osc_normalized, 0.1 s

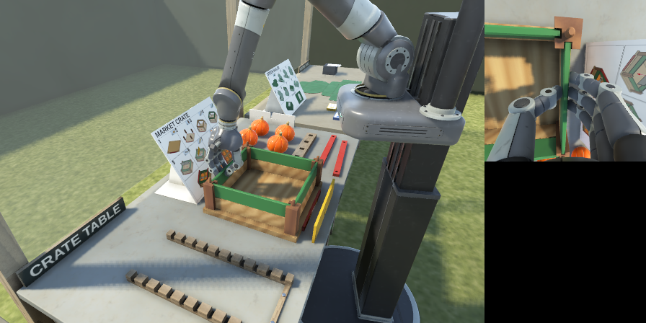R 536 67 119, 12 -3 -99, 95 -28 12, 5, tips 0 -16 176, 30 11 178, 0 12 178, -30 13 178. Base. Camera 288 934 677, 18 -84 -51, -98 -19 -2

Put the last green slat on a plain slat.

[-0.003, -0.011, 0.079, 0.000, 0.000, 0.000, 0.91, 0.000, -0.008, 0.001, 0.000, 0.008, 0.001, 0.000, 0.008, 0.002, 0.000, 0.008, 0.002, 0.000, 0.000, 0.000]
